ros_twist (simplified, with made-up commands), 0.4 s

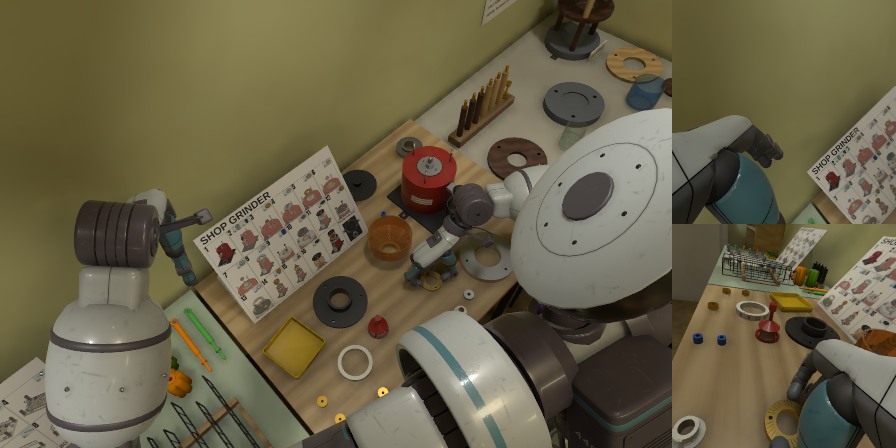R 414 -30 13, -29 8 -95, 25 97 0, 30, tips 24 24 137, 25 92 136, 9 56 78. L 517 480 509, 0 0 -100, -100 0 0, 119, tips 21 14 152, 30 -130 154, 6 -130 154. Base. Camera -4 361 1208, 51 -18 -85, -45 -89 -9

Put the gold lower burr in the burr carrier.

right_twist: {linear: {x: 0.005, y: -0.002, z: 0.054}, angular: {x: 0.00, y: 0.00, z: 0.01}}
right_gripper: {position: 0.014}
right_thumb: {thumb_x: 0.000, thumb_y: 0.000, thumb_z: 0.000}
right_index: {index_x: 0.000, index_y: 0.000, index_z: 0.000}
right_middle: {middle_x: 0.000, middle_y: 0.000, middle_z: 0.000}
left_twist: {linear: {x: 0.000, y: 0.000, z: 0.000}, angular: {x: 0.00, y: 0.00, z: 0.00}}
left_gripper: {position: 0.119}
left_thumb: {thumb_x: 0.000, thumb_y: 0.000, thumb_z: 0.000}
left_index: {index_x: 0.000, index_y: 0.000, index_z: 0.000}
left_middle: {middle_x: 0.000, middle_y: 0.000, middle_z: 0.000}
cmd_vel: {linear: {x: 0.000, y: 0.000}, angular: {z: 0.000}}
